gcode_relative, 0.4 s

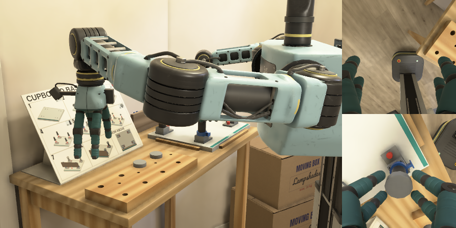R 260 -526 88, 0 0 -100, -47 88 0, 38, tips 18 -28 131, 19 27 131, -19 27 131, -19 -27 131. L 513 122 208, 0 0 -100, 0 -100 0, 112, tips 19 66 131, 19 -66 131, -19 -66 131, -19 66 131. Base. Camera 287 961 512, 6 -96 -27, -100 -6 0

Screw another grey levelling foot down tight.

T1 G91 G1 X0.6 Y-0.8 Z-0.3 A-0.2 B0.0 C48.2 S38.5
